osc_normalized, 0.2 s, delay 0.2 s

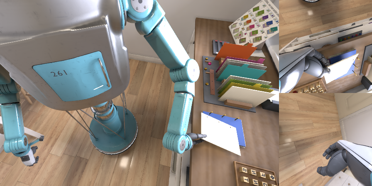R 145 -444 619, -51 -21 -84, 86 -24 -46, 40, tips 15 19 125, 21 74 125, 4 75 126. L 420 442 832, 11 99 -12, -2 12 99, 0, tips 13 -40 124, 24 -52 125, 4 -53 125. Base. Camera 471 100 1464, -51 19 -84, 34 94 0

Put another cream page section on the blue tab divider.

[0.000, 0.000, 0.000, 0.000, 0.000, 0.000, 0.16, 0.000, 0.000, 0.000, 0.000, 0.000, 0.000, 0.000, 0.000, 0.000, -0.011, 0.065, 0.037, 0.059, -0.109, 0.049, 1.00, 0.009, -0.005, 0.001, 0.000, 0.000, 0.000, 0.000, 0.000, 0.000, 0.000, 0.000, 0.000]
